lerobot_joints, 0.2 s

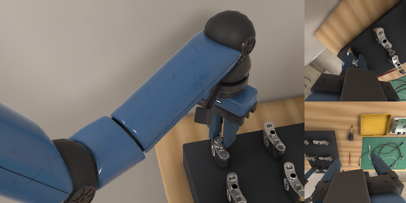R joints -26 54 50 0 -105 26, 651 57 240, 0 0 -100, 0 -100 0, 94. L joints 20 21 85 0 -106 9, 529 384 107, 0 0 -100, 49 -87 0, 20. Torso joints 787. Camera 235 -134 784, 22 68 -71, 93 -36 -6
{"right_j1.pos": -25.6, "right_j2.pos": 54.3, "right_j3.pos": 50.2, "right_j4.pos": 0.0, "right_j5.pos": -104.6, "right_j6.pos": 25.6, "right_grip.pos": 100, "left_j1.pos": 20.4, "left_j2.pos": 21.0, "left_j3.pos": 85.3, "left_j4.pos": -0.1, "left_j5.pos": -106.4, "left_j6.pos": 9.1, "left_grip.pos": 21, "t1.pos": 787.2}

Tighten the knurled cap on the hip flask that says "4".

{"right_j1.pos": -25.6, "right_j2.pos": 54.3, "right_j3.pos": 50.3, "right_j4.pos": 0.0, "right_j5.pos": -104.6, "right_j6.pos": 25.6, "right_grip.pos": 100, "left_j1.pos": 20.5, "left_j2.pos": 20.9, "left_j3.pos": 85.6, "left_j4.pos": 0.0, "left_j5.pos": -106.4, "left_j6.pos": 8.4, "left_grip.pos": 32, "t1.pos": 787.2}
